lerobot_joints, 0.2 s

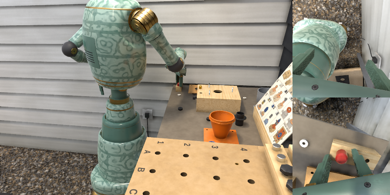R joints 40 5 -53 74 66 -112 100, 449 -35 772, 0 1 -100, 27 96 1, 44. L joints -57 -10 16 129 39 -77 113, 45 267 728, 6 -10 -99, 91 40 1, 110. Torso joints 364. Base. Camera -647 -1344 1395, 49 78 -39, 84 -54 -4
{"right_j1.pos": 39.6, "right_j2.pos": 4.6, "right_j3.pos": -53.1, "right_j4.pos": 73.8, "right_j5.pos": 65.9, "right_j6.pos": -111.8, "right_j7.pos": 100.1, "right_grip.pos": 40, "left_j1.pos": -56.5, "left_j2.pos": -9.8, "left_j3.pos": 15.6, "left_j4.pos": 128.7, "left_j5.pos": 39.3, "left_j6.pos": -77.5, "left_j7.pos": 112.8, "left_grip.pos": 100, "t1.pos": 363.9, "forward.pos": 0.0, "left.pos": 0.0, "turn_left.pos": 0.0}

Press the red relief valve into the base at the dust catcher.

{"right_j1.pos": 39.6, "right_j2.pos": 4.7, "right_j3.pos": -53.1, "right_j4.pos": 73.9, "right_j5.pos": 65.9, "right_j6.pos": -111.7, "right_j7.pos": 100.1, "right_grip.pos": 40, "left_j1.pos": -56.5, "left_j2.pos": -9.8, "left_j3.pos": 15.6, "left_j4.pos": 128.7, "left_j5.pos": 39.3, "left_j6.pos": -77.5, "left_j7.pos": 112.8, "left_grip.pos": 100, "t1.pos": 363.9, "forward.pos": 0.0, "left.pos": 0.0, "turn_left.pos": 0.0}
